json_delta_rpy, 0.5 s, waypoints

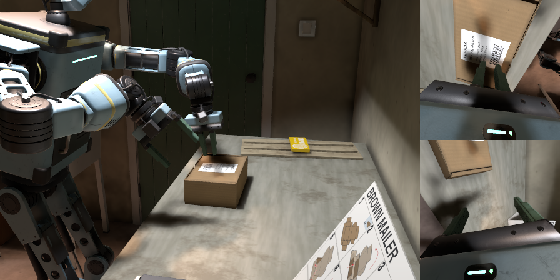R 467 -205 196, 68 5 -73, 73 -2 68, 100. L 514 2 127, 17 2 -99, -98 5 -17, 20. Base. Camera 712 -1236 556, -15 94 -30, 99 16 0

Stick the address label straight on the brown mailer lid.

{"right": {"position": {"x": 0.0, "y": 0.2, "z": -1.5}, "rotation": {"roll": 0.0, "pitch": 0.2, "yaw": 0.1}}, "left": {"position": {"x": 9.3, "y": 59.0, "z": 83.7}, "rotation": {"roll": 0.3, "pitch": 8.2, "yaw": 0.0}, "grip": 0.88}, "base": {"forward": 0.1, "left": -0.1, "turn_left": 0.0}}
